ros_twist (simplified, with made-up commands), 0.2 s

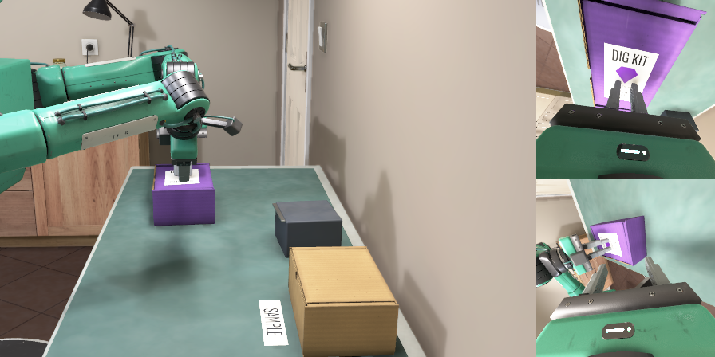R 596 -178 181, -16 69 -70, 15 -69 -71, 70. L 559 -13 108, 5 -23 -97, 98 21 0, 18. Base. Camera 860 -1405 518, -7 95 -29, 100 8 2

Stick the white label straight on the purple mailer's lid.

right_twist: {linear: {x: -0.001, y: -0.001, z: 0.006}, angular: {x: 0.00, y: 0.00, z: 0.00}}
right_gripper: {position: 0.070}
left_twist: {linear: {x: -0.005, y: 0.000, z: -0.035}, angular: {x: 0.00, y: 0.00, z: 0.00}}
left_gripper: {position: 0.018}
cmd_vel: {linear: {x: 0.000, y: 0.000}, angular: {z: 0.00}}
